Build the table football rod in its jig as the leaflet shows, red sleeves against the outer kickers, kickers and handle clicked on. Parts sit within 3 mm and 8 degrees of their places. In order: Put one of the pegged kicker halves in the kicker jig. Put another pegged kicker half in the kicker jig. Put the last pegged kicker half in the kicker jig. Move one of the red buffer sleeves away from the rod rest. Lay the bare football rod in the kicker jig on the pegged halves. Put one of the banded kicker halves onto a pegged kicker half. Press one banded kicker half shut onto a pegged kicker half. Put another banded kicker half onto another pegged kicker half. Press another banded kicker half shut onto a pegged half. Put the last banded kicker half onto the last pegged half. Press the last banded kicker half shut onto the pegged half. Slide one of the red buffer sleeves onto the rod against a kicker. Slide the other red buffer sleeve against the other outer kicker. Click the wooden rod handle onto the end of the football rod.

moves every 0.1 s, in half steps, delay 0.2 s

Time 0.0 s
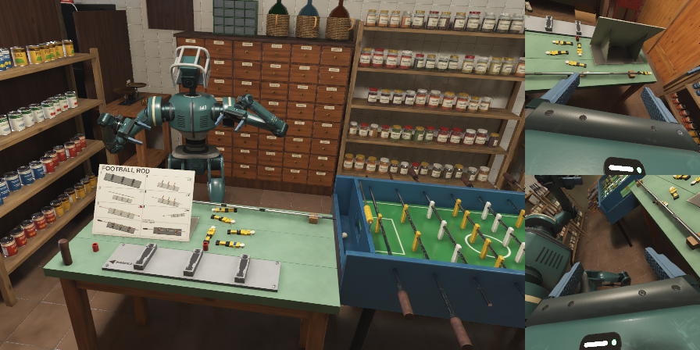C526 R357664697593536501486539409110e291698746 L462646687456550425412491546110e536666757

hold
R500496500 L500496500
R500482500e500482500 L500482500e500482500
R500466500e501466501 L500466500e500464503
R500454500e500454500 L500452500e500454500
R500448500e496450496 L500448500e499452492
R500450500e496452496 L500450500e499456492
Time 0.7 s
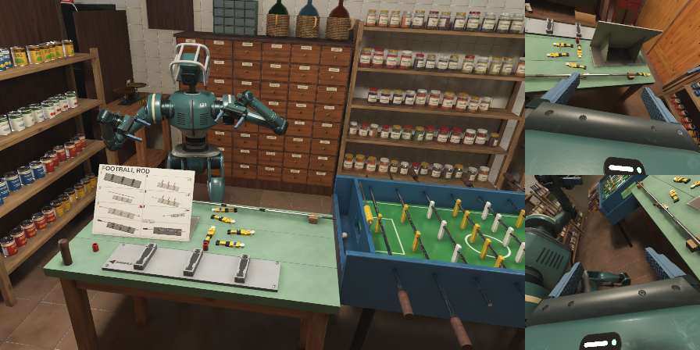C526 R357659697593536501486539409110e291694746 L462640687456550425412491546110e536662757

R500456500e499458499 L500458500e500460497
R500462500e501462501 L500462500e500462500
R500462500e501462501 L500462500e500460503
R500470500e506468505 L500470500e502464510
R500484500e505480507 L500484500e501476511
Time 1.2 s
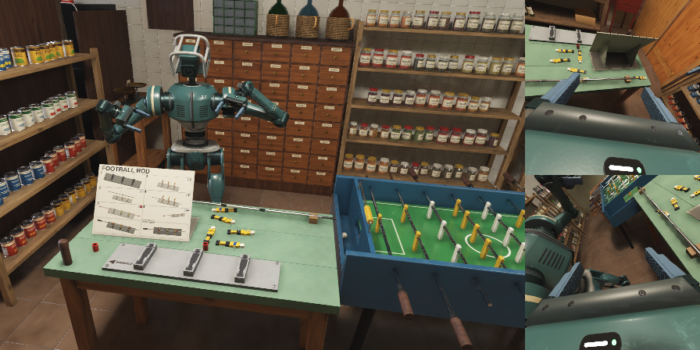C526 R357647697593537501486539409110e290682745 L462627687456550425412491546110e536651755

hold
hold
hold
hold
hold
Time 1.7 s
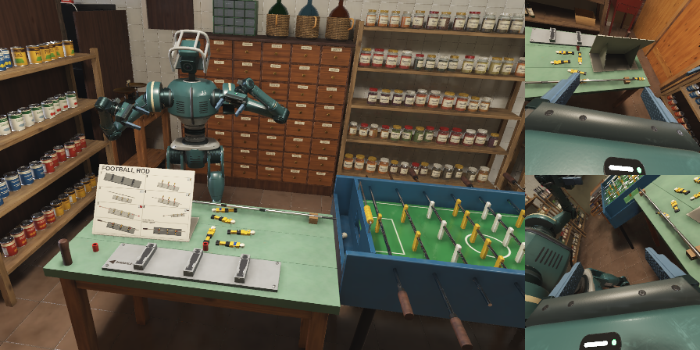C526 R357644697593536501486539409110e291677746 L462625687456550425412491546110e536645757

B502501496
B505503489
B509506479
B513509469
B517512460
B522514452
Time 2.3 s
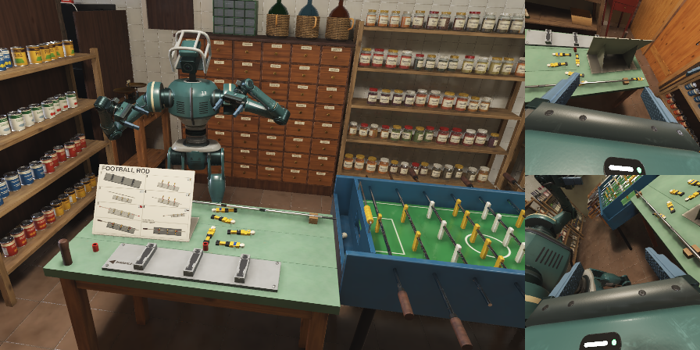C526 R356644697593536497482539410110e291677748 L460624682453550427414491550110e537645751

B525515445
B528517439
B530518433
B532519427
B534520423
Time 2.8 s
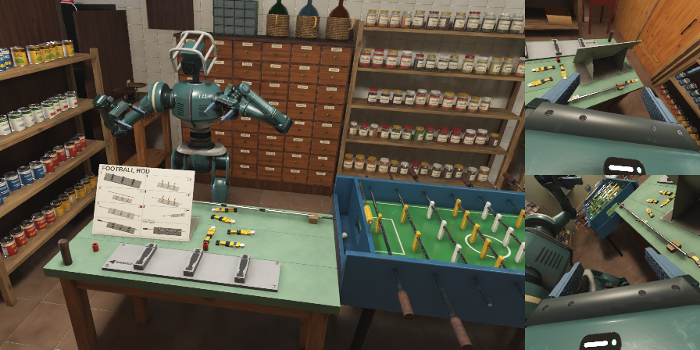C526 R348644696590536478464539415110e295677758 L448624660439550438426491566110e537645715

B535521422
B536522420
B537522419
B536521420
B535520422
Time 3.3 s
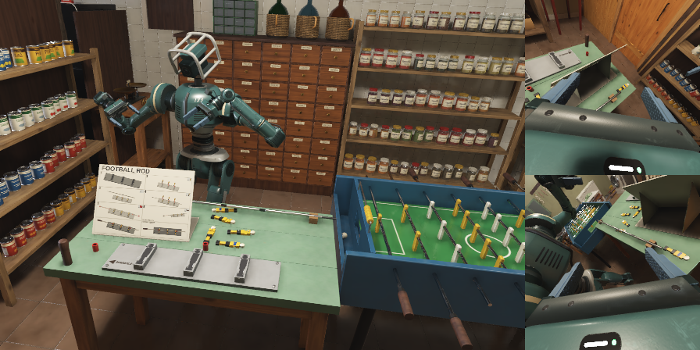C526 R338643698580536452440539430110e305677773 L422625634424550459448491585110e524645661

B534520425
B532519429
B528517436
B525516442
B522514449
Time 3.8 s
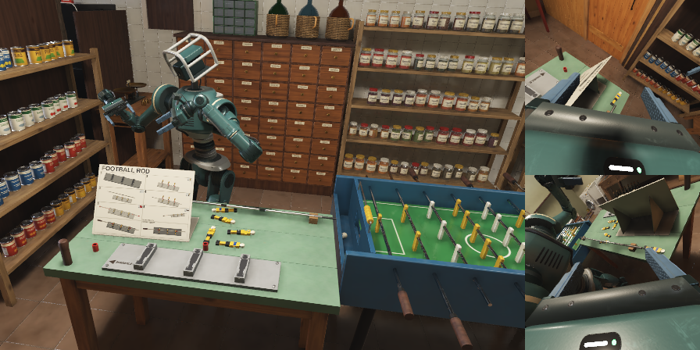C526 R328644702563536432423539449110e318677783 L391625617415550482474491596110e496645614

B519512457
B516510465
B512508474
B507505484
B503502493
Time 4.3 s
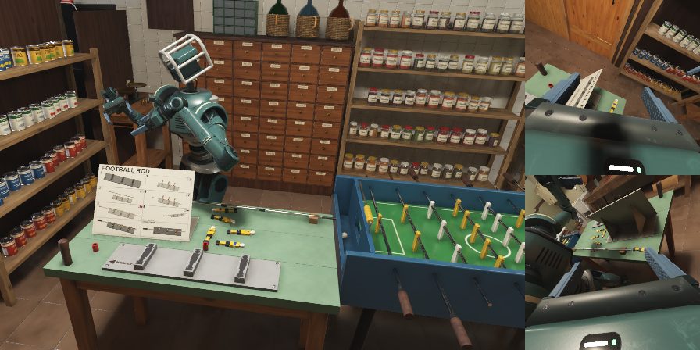C526 R323644706551536422416539463110e328677788 L371625612413550497491491599110e472645589

hold
hold
hold
hold
L505506488501498499460
L511516475501494499460
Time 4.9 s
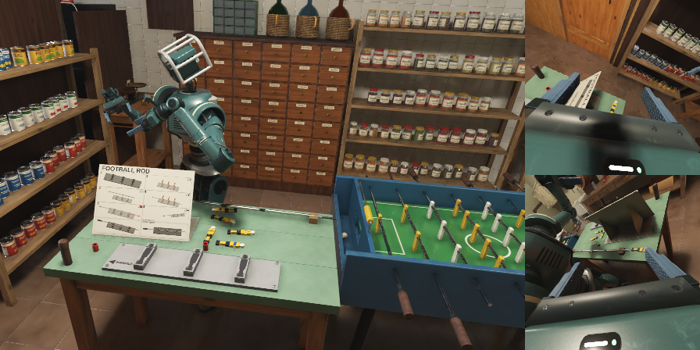C526 R323644706549536421415539465110e330677789 L369624611413550498493491599110e467645585

L518526455503490497460
L526536437503486497460e560514529
L534544426504484496460e533556532
L540552415505482494464e526572537
L548556409507480493500e522570541
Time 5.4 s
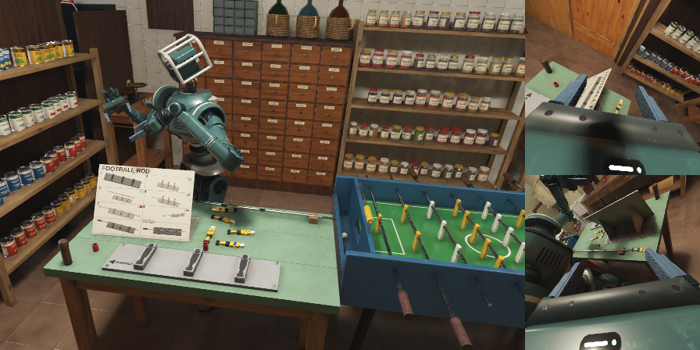C526 R323643706549536421415539465110e330677789 L373630602414551493486490598082e478646589

L555560407505478491500e520570544
L561562413505476491500
L567564415505476491500
L573564423505476491500
L581568430508476491500
